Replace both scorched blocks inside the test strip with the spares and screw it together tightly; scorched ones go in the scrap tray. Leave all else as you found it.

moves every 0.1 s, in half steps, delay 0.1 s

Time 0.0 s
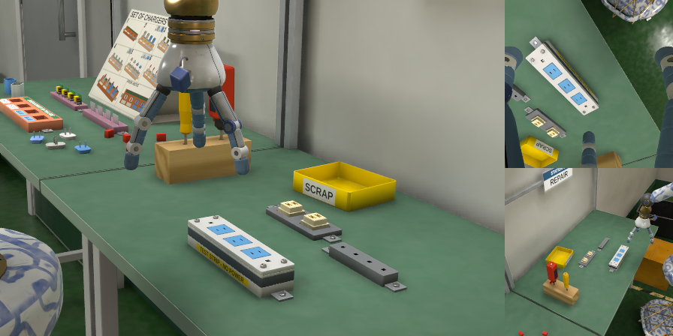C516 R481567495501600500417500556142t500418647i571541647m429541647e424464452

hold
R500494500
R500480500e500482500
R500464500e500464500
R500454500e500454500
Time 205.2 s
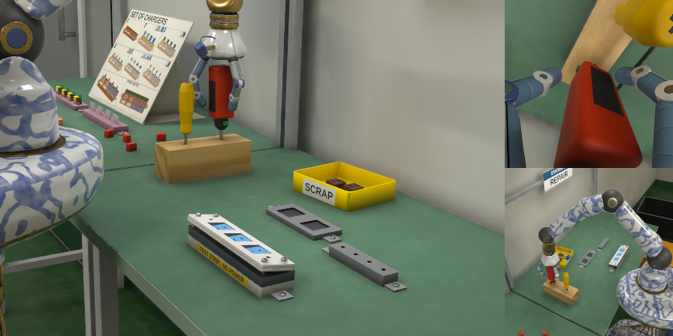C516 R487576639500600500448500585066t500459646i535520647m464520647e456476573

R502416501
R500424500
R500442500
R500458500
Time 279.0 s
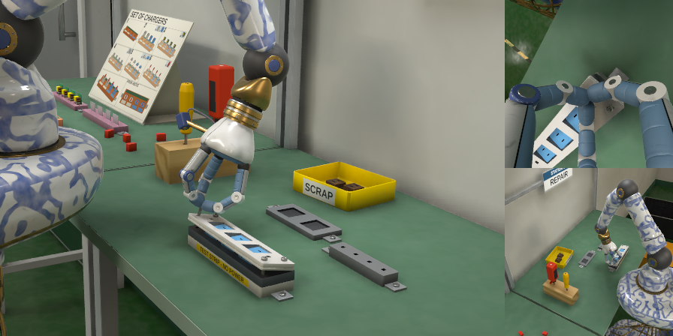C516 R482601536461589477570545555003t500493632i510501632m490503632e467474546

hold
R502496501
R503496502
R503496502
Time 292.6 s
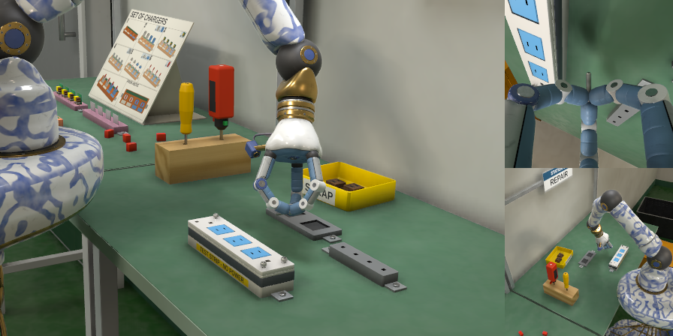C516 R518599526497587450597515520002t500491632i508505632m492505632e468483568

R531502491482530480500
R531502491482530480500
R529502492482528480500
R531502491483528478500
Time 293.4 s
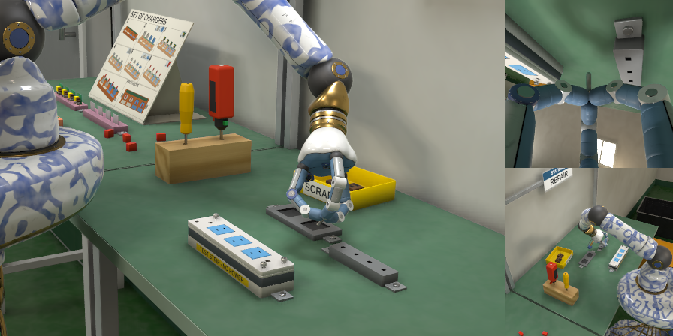C516 R531600522496574432596485477002t500491632i508505632m492505632e473502580

R527502493485522479500
R523504493488518481500
R516508493491512485500
R511512497493508489500
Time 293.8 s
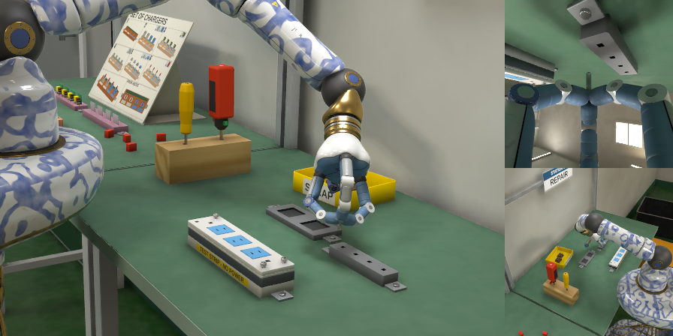C516 R537600520495567426588467465002t500491632i508505632m492505632e475511583

R508518498495504492500
R504522498
R500516500
R500506500500500500500
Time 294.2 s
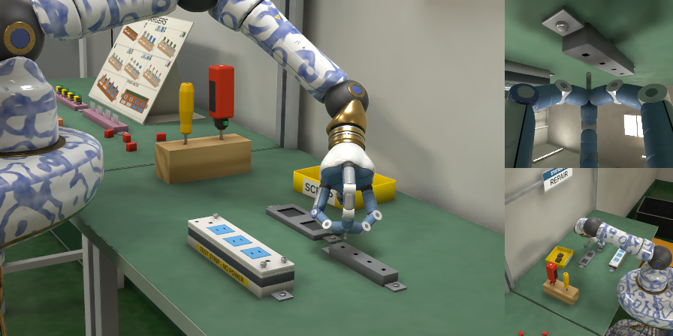C516 R539603520496564423584461463002t500491632i508505632m492505632e476517583

Rt500503498m507495494
hold
R499500502
R496504502
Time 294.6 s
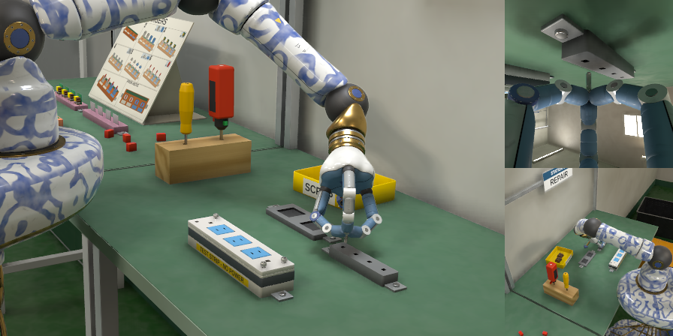C516 R539604520496564423584461463002t500491632i508505632m492504632e476518583

R495510504
R498512503
R499510502
R499506502
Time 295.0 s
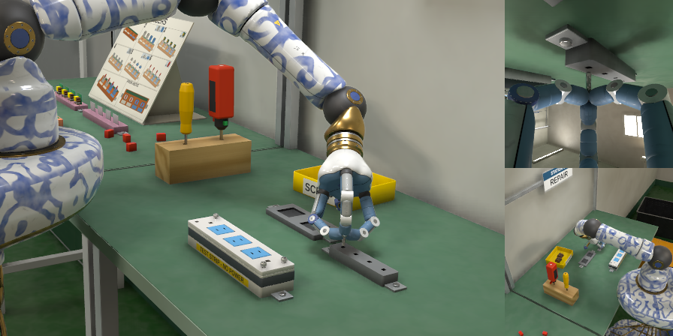C516 R538606521496564423584461463002t500491632i507505632m492504632e476519584

R500504504
R501502505
R500502504
R500502504
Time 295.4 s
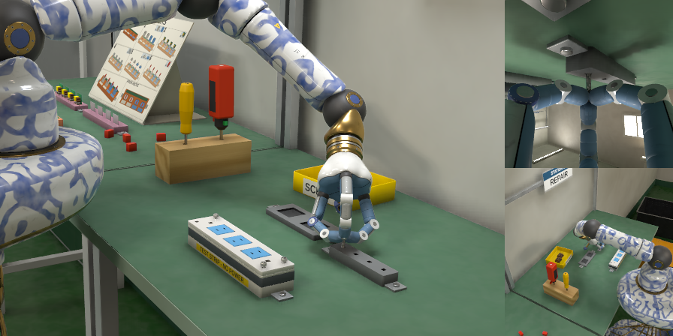C516 R538607521496564423584461463002t500491632i507505632m492504632e476520584

R501502505
R500500507
R502498508
R501498510
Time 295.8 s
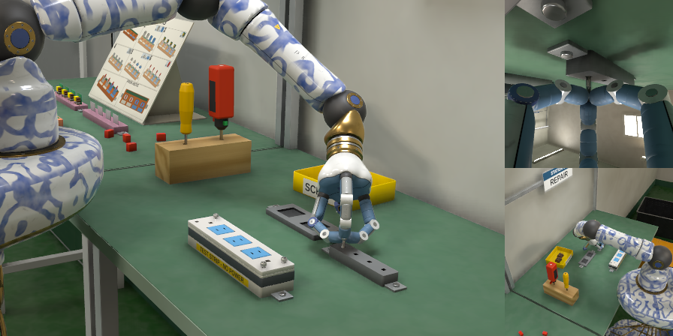C516 R538607522496564423584461463002t500491633i507505632m492504632e476520584

R502500513m508497495
R502498513
R502498508i495496496m505498497
R500502504
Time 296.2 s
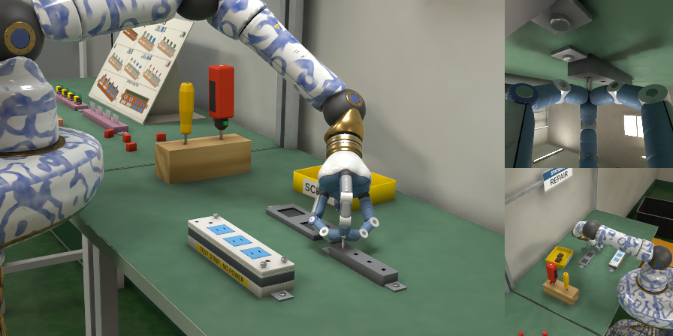C516 R538607524496564423584461463002t500490633i508506633m493503631e475520585

R501504503m504499498
hold
hold
Rt500505496i495495495
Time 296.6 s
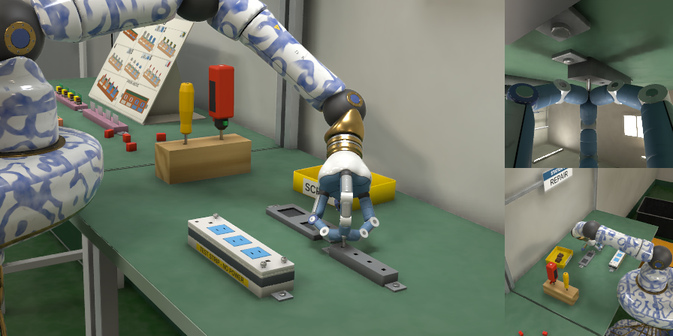C516 R539608525496564423584461463002t500490633i508506633m493503631e475521585

R500500500
Rt500504497i496496496m503499499
Rt500501499i498499499m501500500
Rt500499500i500501500m499500500
Rt500498500i501501500m499501500
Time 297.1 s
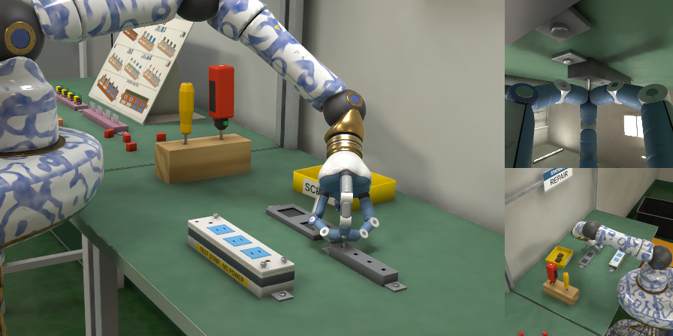C516 R539608525496564423584461463002t500490633i508505633m493503631e476521585

Rt500498500i502501500m498501500
Rt500494500i507503500m494504501
Rt500491500i509504500m491506501
Rt500493500m492505501
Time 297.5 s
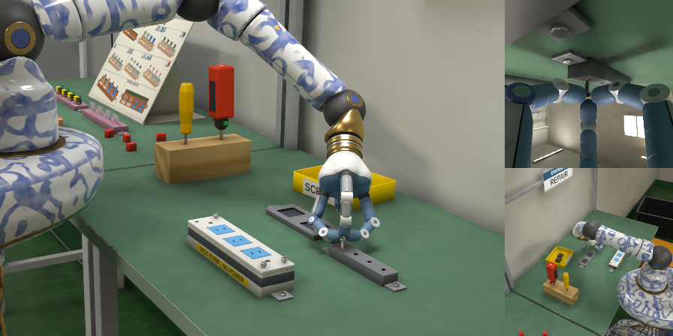C516 R539608525496564423584461463008t500487633i510507633m491505631e476521585

hold
hold
hold
R500494504
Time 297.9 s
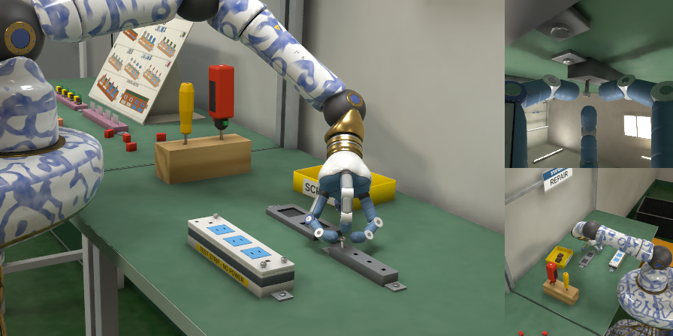C516 R539608525496564423584461463024t500480633i517510633m483510632e476521585

R500486507
R500482507
R500482507
R499484509
